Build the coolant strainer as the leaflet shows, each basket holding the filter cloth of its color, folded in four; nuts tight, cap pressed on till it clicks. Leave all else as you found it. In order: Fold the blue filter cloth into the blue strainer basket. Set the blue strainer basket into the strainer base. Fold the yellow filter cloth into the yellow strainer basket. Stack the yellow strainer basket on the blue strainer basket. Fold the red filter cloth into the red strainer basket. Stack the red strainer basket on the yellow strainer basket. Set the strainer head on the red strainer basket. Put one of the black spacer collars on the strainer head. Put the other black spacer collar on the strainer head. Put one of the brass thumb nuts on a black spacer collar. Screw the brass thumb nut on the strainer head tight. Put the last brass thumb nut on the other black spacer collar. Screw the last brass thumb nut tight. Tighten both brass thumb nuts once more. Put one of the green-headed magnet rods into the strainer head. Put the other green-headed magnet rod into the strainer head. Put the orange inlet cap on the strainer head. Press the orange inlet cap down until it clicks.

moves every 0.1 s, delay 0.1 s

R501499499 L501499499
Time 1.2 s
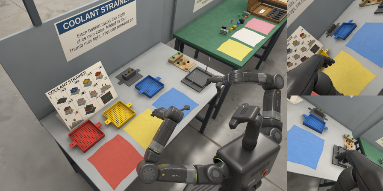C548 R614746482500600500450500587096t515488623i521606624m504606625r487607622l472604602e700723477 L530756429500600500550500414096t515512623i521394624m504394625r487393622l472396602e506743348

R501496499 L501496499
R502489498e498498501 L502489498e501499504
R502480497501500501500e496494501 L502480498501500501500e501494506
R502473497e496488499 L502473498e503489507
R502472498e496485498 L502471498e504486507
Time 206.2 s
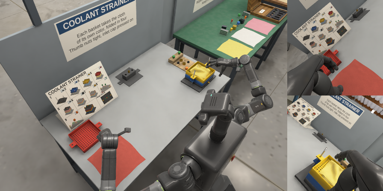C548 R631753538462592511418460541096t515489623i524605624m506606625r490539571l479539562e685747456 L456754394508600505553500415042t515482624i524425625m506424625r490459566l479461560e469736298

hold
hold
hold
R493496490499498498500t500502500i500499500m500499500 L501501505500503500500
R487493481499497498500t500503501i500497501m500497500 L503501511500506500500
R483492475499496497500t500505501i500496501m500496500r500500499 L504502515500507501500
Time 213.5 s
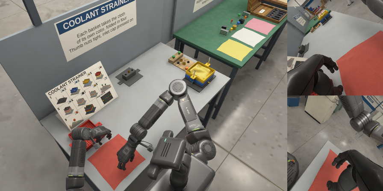C548 R479777371498600498432498427042t515518624i524575625m506576626r490540566l479539560e548700439 L442777408502600502432503427042t515482624i524425625m506424625r490459566l479461560e424751318

hold
hold
hold
hold
hold
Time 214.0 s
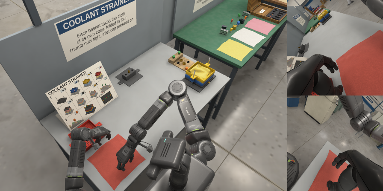C548 R478777370498600498432497427042t515518624i524575625m506576626r490540566l479539560e547700438 L442777407502600502432503427042t515482624i524425625m506424625r490459566l479461560e423751317

hold
hold
R501502499 L501502499
R501505498 L501505498
R501508496 L500508497
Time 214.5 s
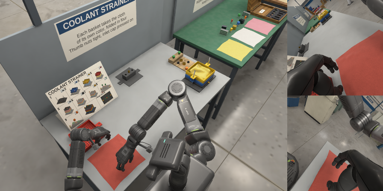C548 R477777370498600498432497427042t515518624i524575625m506576626r490540566l479539560e546700438 L441777406502600502432503427042t515482624i524425625m506424625r490459566l479461560e423751316

R501509496 L500509496
R501510496 L500510496
R501511497 L500511497
R501512497 L500512498
R501513498 L500513498
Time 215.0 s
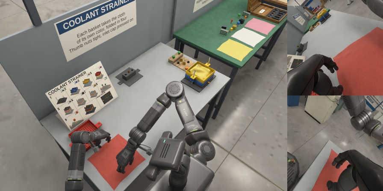C548 R478782369498600498432497427042t515518624i524575625m506576626r490540566l479539560e544702438 L441782405502600502432503427042t515482624i524425625m506424625r490459566l479461560e424754314

R501513498e494504499 L501513498
R501512499 L501512499e502505498
R500510499 L501510499
R500508499 L500507500
R501510499 L502510499
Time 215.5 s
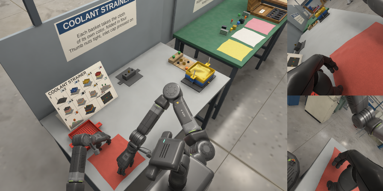C548 R477788368498600498432497427042t515518624i524575625m506576626r490540566l479539560e541703437 L441788405502600502432503427042t515482624i524425625m506424625r490459566l479461560e424757313

R501508499 L501508500
hold
R501503500
L500502499
Rt500501500
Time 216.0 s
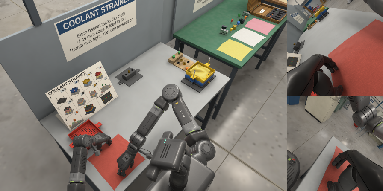C548 R478791368498600498432497427043t515518624i524575625m506576626r490540566l479539560e540706437 L441791405502600502432503427043t515482624i524425625m506424625r490459566l479461560e425758313

hold
Rm500499499 Lt501497500i500502500m500501500
Rt500507500i500497500m500496499r500500498l500500499 Lt501490499i500505499m500505499r500500498l500499498
Rt501514498i499493499m500493498r500500497l500500497 Lt501484497i499508499m500508498r500500497l501500497
Rt501518497i499492499m500492498 Lt502483497i499508499m500508498l501499497
Rt501515497i499492499m500492498r500500497 Lt501487497i499507499m500507498r500500497l501499497
Rt501509498i500494499m500494499r500500497l501500498 L500501499t501493499i500505499m500505499r500500497
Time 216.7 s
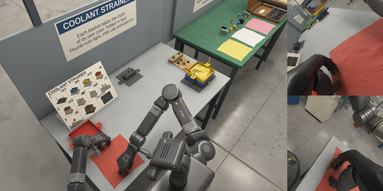C548 R478792368498600498432498427021t516532622i523569624m506568623r490540564l479539557e540706437 L441792405502600502432503427019t516466622i523433624m506432623r490459563l479461557e425758313

Rt500502500i500496500l501501498 Lt500500501i500503500m500502501l500500498
Rt500498501m500499501r500500497l501501498 Lt499504502i501500501r500500497l500500498
Rt499495502i501500501r500500497l500500498 Lt499505502l500500498
Rt499495502i501501501m500501502r500500498 Lt499505502m500499501
Rt499494502i501503501m500503501r500500502l500499502 Lt499507502i500497501m500498501r500500502l500500502
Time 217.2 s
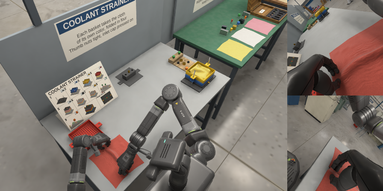C548 R478792368498600498432497427014t516535622i523564624m506564624r490540560l479540554e540706437 L441792405502600502432503427014t516465622i523436624m506435624r491459559l479460553e425758313

Rt499491502i500505501m500505501r500500504l500500502 Lt499509502i500496501m500496501l500501504
Rt499491502i500505501r500499504l500499505 Lt499510502i500495501m500496501r500500506l500501503
Rt500490502i500505501r500500502 Lt500510501
Rt500490502r500500502l500500503 Lt500510501i501497500r499500504l500500502
Rt500490501 Lt500510501m500498500
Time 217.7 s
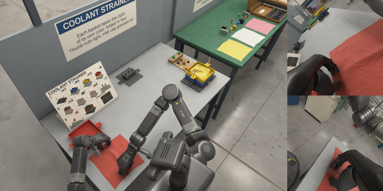C548 R478791368498600498432497427025t515529623i523569625m506569625r491539564l479539558e540706437 L441791405502600502432503427024t515471623i523432625m506432625r491460564l479461557e425758313

Rt500491501i501502500r499500502 Lt500510502i501497500
Rt500500501i500498500m500499500r499501502 Lt500500501i500502500m500501500l501500501
Rt501510499i500495499m500496499r500501499l500500499 Lt501491499i499506499m500505499r500500498l501500499
R501503500t501516497i499491498m500493498r500500497l501500497 Lt501484496i499510498m500508498r500500497l501500497
Rt502517496i499492498m500493498r500500497 Lt502484496i499508498m500507498
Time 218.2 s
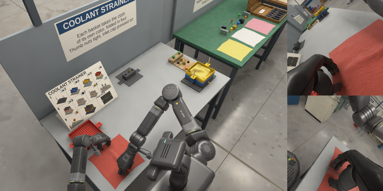C548 R478791368498600498432497427022t515529624i524567625m506567625r490540565l478539559e540706437 L441791405502600502432503427022t515471624i524434625m506434624r490460565l479461558e425758313

Rt501512496i499493498m499494498r500500497 Lt501489497i499506499m500506499r500500497
Rr500500497l501500498 Lm500504499r500500497l501499498
Rt500501500i500498500m500498500l500500498 Lt500499500m500502500l500499498
Rt499496502i500501501m500501501r500500497l500500498 Lt499503502r500500497l500499498
Rt500497502i500500501m500501501r500501497l500500498 Lt499504502i501499501m500499501l500500498
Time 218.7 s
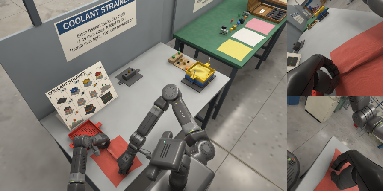C548 R478792368498600498432497427002t516543620i523559623m506560623r490540561l479539555e540706437 L441792405502600502432503427001t516457620i522442623m506441623r490460561l479460554e425758313

Rt500501500i500499500m500498500l500501498 Lt499505502r500499497l500499498
Rt500504499i500498500r500501498l500501498 Lt500501501i501500501m500500501
Rt501507498i500497500m500496499 Lt501496499i500502500m500503500
Ri500496500m500497499r500501498l500501498 Lt501492498i499504499m500505499r500499499
Rt501507498m500496499 Lt501491497i499505499m500505498r500499499
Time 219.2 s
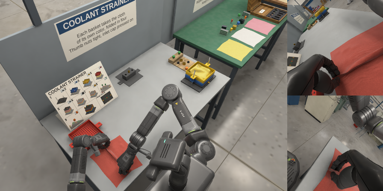C548 R477792368498600498432497427000t516543621i523558623m506558623r490541557l478540552e540706437 L441792405502600502432503427001t516459622i523443624m506442624r490459558l478459552e425758313

Ri500496499r499501499l500501499 Lm500504498l500499499
Rm500496499r499502499 Lt501492497i500505499r500499499
Rt500508497i499495499 Lm500504499r500499499
hold
Rm500496498
Rt501509497 Lt501491497i499505499m499504499
Rm500495499
hold
R501500500i500495498m499495498 L500499499t501490496i499506498m500505498
R501497500t501510496i500494498 L500496499
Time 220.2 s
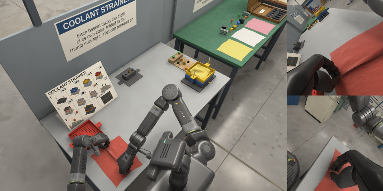C548 R478792368498600498432497427000t516542622i523557624m507557624r490543556l478542551e540706437 L441792405502600502432503427000t516458622i523445624m506446624r490457556l478458551e425758313

R501493500m499495497 L500492499
R500489499m500495498 L500489499
R500487498 L500487498
R501487498 L501486498
R501487498 L500486498
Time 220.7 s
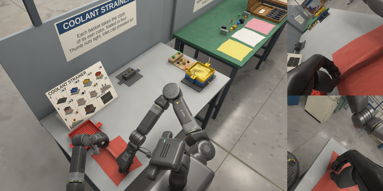C548 R477788368498600498432497427000t517542622i524557624m506557624r490543556l478542551e541704437 L441788405502600502432503427000t516457622i524445624m506446624r490457556l478458551e425757313

R500487499 L500487499
R500488499 L500488499
R500490499 L500489499
R500493499 L500492499
R500496499 L500496499
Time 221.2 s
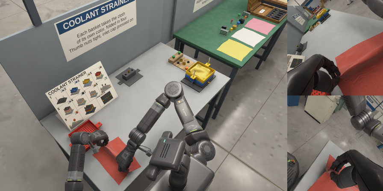C548 R477782368498600498432497427000t517542622i524557624m506557624r490543556l478542551e543701437 L440782404502600502432503427000t516457622i524445624m506446624r490457556l478458551e424755314

hold
hold
R501501499 L502501500
R501503499 L503504500500500501500
R501506499 L503506501499500501500
R501507500 L503507501
